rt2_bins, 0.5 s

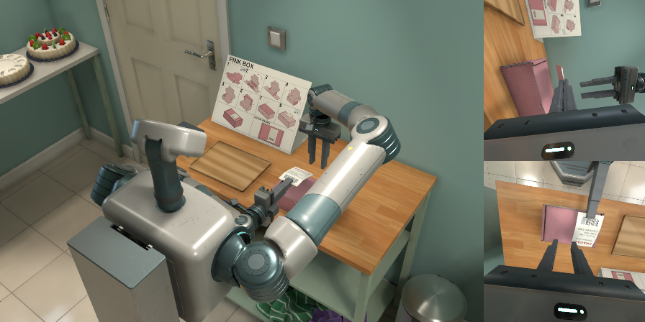R 681 -26 195, 0 0 -100, 0 100 0, 34. L 597 37 133, 100 1 -1, 1 0 100, 0. Base. Camera -467 -660 1301, 59 49 -64, 61 -79 -5

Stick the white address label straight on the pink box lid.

0 128 128 128 128 128 128 187 129 101 116 128 128 128 255 128 128 128
